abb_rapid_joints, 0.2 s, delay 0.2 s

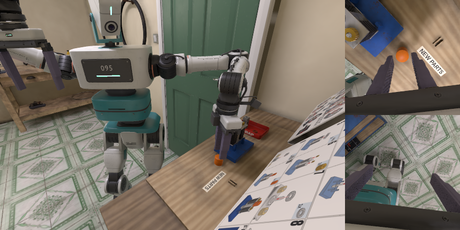R joints 132 44 -87 114 -48 105 -103, 304 -165 1158, 0 0 -100, 0 -100 0, 128. L joints 52 95 -53 118 92 -88 -58, 331 450 912, 0 0 -100, 99 14 0, 40. Torso joints 342. Camera 784 307 1309, -88 -6 -48, -5 100 -2
T_ROB_R: MoveAbsJ [132.0,43.9,-87.1,114.2,-47.9,104.9,-102.9], vmax, fine, tool0;
T_ROB_R: g_MoveTo 128.0;
T_ROB_L: MoveAbsJ [51.7,95.1,-52.9,117.7,92.2,-87.7,-58.3], vmax, fine, tool0;
T_ROB_L: g_MoveTo 39.8;
Set_torso [341.7];

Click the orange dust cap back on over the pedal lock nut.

T_ROB_L: MoveAbsJ [48.2,94.5,-56.2,117.4,88.9,-81.7,-57.5], vmax, fine, tool0;
